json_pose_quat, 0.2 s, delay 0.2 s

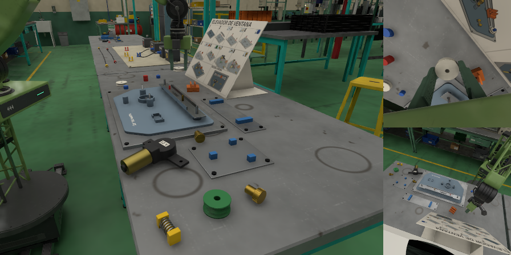R 876 103 67, 0 0 -100, 100 -8 0, 49. Base. Camera 1014 -997 301, -7 90 -42, 100 7 -1
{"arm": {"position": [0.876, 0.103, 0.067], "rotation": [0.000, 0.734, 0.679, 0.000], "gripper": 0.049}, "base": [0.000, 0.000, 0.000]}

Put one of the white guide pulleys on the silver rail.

{"arm": {"position": [0.862, 0.053, 0.095], "rotation": [0.001, 0.711, 0.703, 0.001], "gripper": 0.039}}
